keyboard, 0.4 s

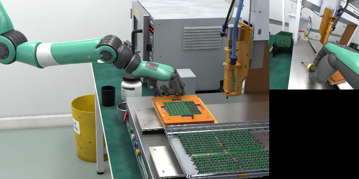R 124 558 1390, 36 91 22, 89 -26 -38, 24, tips 22 27 153, 22 89 155, 8 54 93. Camera 702, 0 36 93, 100 0 0

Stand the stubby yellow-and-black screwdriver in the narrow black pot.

> r4 x8 thumb 0 7 0 index 0 -4 0
